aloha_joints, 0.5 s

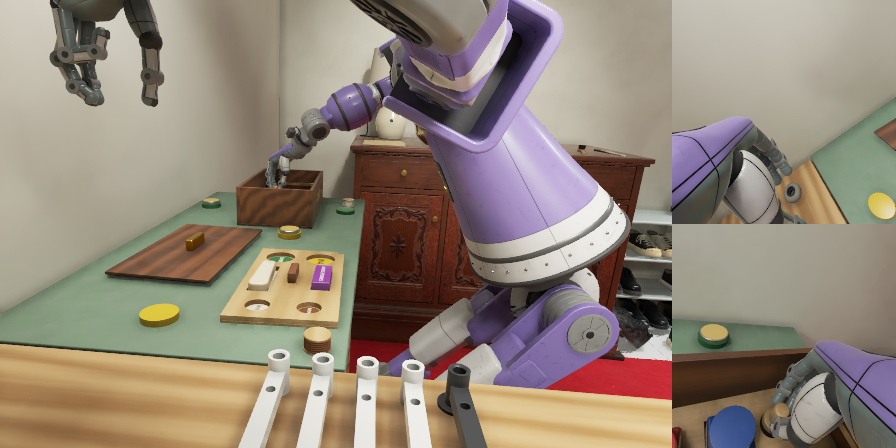R joints 89 98 -85 107 47 -36 80, 439 -518 817, 14 14 -98, 77 -64 1, 10, tips 15 34 124, 24 59 125, 6 59 125, -10 43 56. L joints 146 82 -86 127 85 -84 44, 441 298 1072, 0 0 -100, -100 2 0, 45, tips 15 -9 125, 21 -71 127, 4 -67 126, -10 -40 66. Torso joints 362. Base. Camera 170 769 1072, 6 -96 -27, -100 -8 4
[2.556, 1.432, -1.504, 2.215, 1.479, -1.471, 0.767, 0.47, 0.015, -0.009, 0.125, 0.021, -0.071, 0.127, 0.004, -0.067, 0.126, -0.010, -0.040, 0.066, 1.552, 1.717, -1.479, 1.871, 0.828, -0.627, 1.398, 0.10, 0.015, 0.034, 0.124, 0.024, 0.059, 0.125, 0.006, 0.059, 0.125, -0.010, 0.043, 0.056, 0.362, 0.000, 0.000, 0.000]

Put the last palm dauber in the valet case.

[2.556, 1.432, -1.504, 2.215, 1.479, -1.471, 0.767, 0.46, 0.015, -0.009, 0.124, 0.021, -0.071, 0.127, 0.004, -0.067, 0.126, -0.010, -0.040, 0.066, 1.544, 1.706, -1.491, 1.861, 0.802, -0.615, 1.423, 0.00, 0.016, 0.041, 0.122, 0.023, 0.054, 0.124, 0.006, 0.054, 0.123, -0.010, 0.043, 0.056, 0.362, 0.000, 0.000, 0.000]
